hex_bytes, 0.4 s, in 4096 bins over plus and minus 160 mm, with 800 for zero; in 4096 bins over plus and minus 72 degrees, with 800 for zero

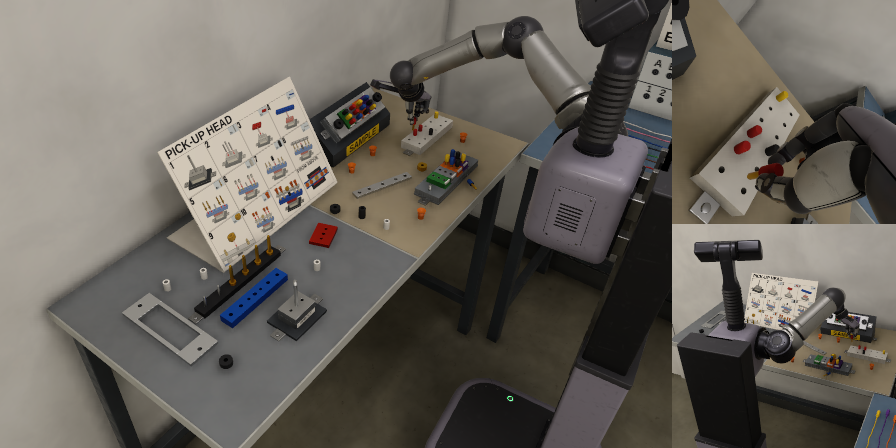R 216 884 1470, 0 100 0, 60 0 80, 2, tips 13 29 104, 13 49 105, 6 37 56, -9 34 51. Base. Camera 1833, 0 65 76, 100 0 0

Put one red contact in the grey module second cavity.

44F5FD7D5800800800FFF8008008008008008008018027E480080D7EB800800800
